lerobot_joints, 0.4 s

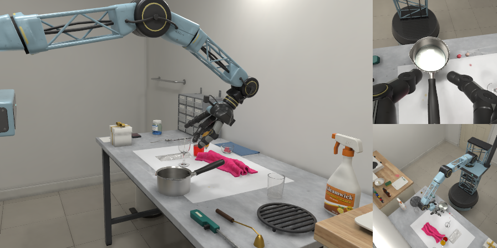R joints 2 71 6 52 5 95 -77, 786 54 191, -62 17 -77, 22 97 3, 45, tips 0 -35 176, 30 125 157, 0 33 178, -30 125 157. Torso joints 612. Camera 197 -891 479, 48 86 -20, 87 -48 2
{"j1.pos": 2.0, "j2.pos": 70.7, "j3.pos": 6.1, "j4.pos": 52.1, "j5.pos": 5.0, "j6.pos": 95.4, "j7.pos": -77.1, "grip.pos": 29, "thumb_x.pos": 0.0, "thumb_y.pos": -35.1, "thumb_z.pos": 175.8, "index_x.pos": 30.3, "index_y.pos": 124.9, "index_z.pos": 156.7, "middle_x.pos": 0.0, "middle_y.pos": 32.8, "middle_z.pos": 177.9, "ring_x.pos": -30.3, "ring_y.pos": 124.9, "ring_z.pos": 156.7, "t1.pos": 611.8}

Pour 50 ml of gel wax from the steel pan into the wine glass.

{"j1.pos": 1.9, "j2.pos": 76.0, "j3.pos": 6.2, "j4.pos": 46.7, "j5.pos": 4.6, "j6.pos": 97.5, "j7.pos": -77.5, "grip.pos": 29, "thumb_x.pos": 0.0, "thumb_y.pos": -34.9, "thumb_z.pos": 176.1, "index_x.pos": 30.3, "index_y.pos": 124.8, "index_z.pos": 156.8, "middle_x.pos": 0.0, "middle_y.pos": 33.0, "middle_z.pos": 177.9, "ring_x.pos": -30.3, "ring_y.pos": 124.8, "ring_z.pos": 156.8, "t1.pos": 611.6}
